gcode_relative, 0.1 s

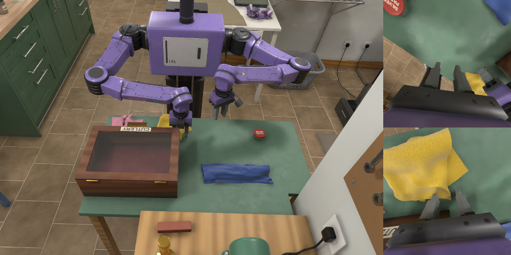R 403 -11 24, 4 0 -100, -1 100 0, 41. L 361 156 112, 0 -1 -100, 49 -87 1, 34. Base. Camera 1200 9 931, -68 2 -73, -1 100 4

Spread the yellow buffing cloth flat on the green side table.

T1 G91 G1 X0.2 Y0.0 Z-0.6
